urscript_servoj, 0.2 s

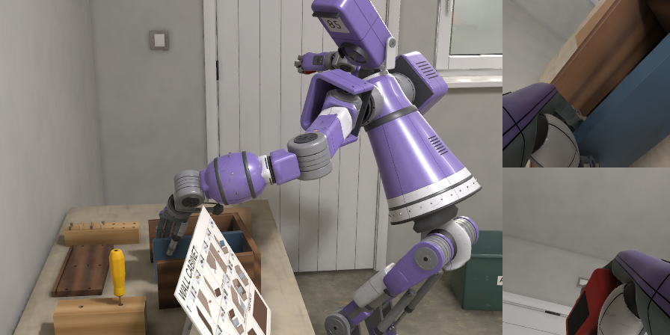R joints 72 62 -19 137 23 -80 -17, 539 -319 391, 66 -67 -34, 74 65 16, 33, tips 0 21 122, 24 65 125, 6 74 126, -14 66 121. L joints -44 64 63 73 125 -59 -98, 272 658 89, 17 22 -96, -80 60 0, 11, tips 14 -32 124, 21 -57 126, 5 -59 125, -13 -58 122. Torso joints 390. Base. Camera -904 1749 791, 61 -74 -29, -77 -64 -1
servoj([1.2587, 1.0760, -0.3385, 2.3838, 0.4073, -1.4037, -0.2901]) # right
rq_move(167) # right
set_thumb([0.000, 0.021, 0.122]) # right
set_index([0.024, 0.065, 0.125]) # right
set_middle([0.006, 0.074, 0.126]) # right
set_ring([-0.014, 0.066, 0.121]) # right
servoj([-0.7703, 1.1221, 1.1056, 1.2786, 2.1893, -1.0286, -1.7147]) # left
rq_move(227) # left
set_thumb([0.014, -0.032, 0.124]) # left
set_index([0.021, -0.057, 0.126]) # left
set_middle([0.005, -0.059, 0.125]) # left
set_ring([-0.013, -0.058, 0.122]) # left
set_torso([0.390])
set_base([0.000, 0.000, 0.0000])

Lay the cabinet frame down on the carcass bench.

servoj([1.2610, 1.0750, -0.3384, 2.3846, 0.4090, -1.4064, -0.2908]) # right
rq_move(207) # right
set_thumb([0.013, 0.071, 0.099]) # right
set_index([0.020, 0.038, 0.113]) # right
set_middle([0.006, 0.054, 0.119]) # right
set_ring([-0.011, 0.058, 0.119]) # right
servoj([-0.7954, 1.0525, 1.1245, 1.3808, 2.1568, -1.0051, -1.6849]) # left
rq_move(255) # left
set_thumb([0.021, -0.056, 0.115]) # left
set_index([0.020, -0.045, 0.121]) # left
set_middle([0.004, -0.055, 0.124]) # left
set_ring([-0.012, -0.052, 0.119]) # left
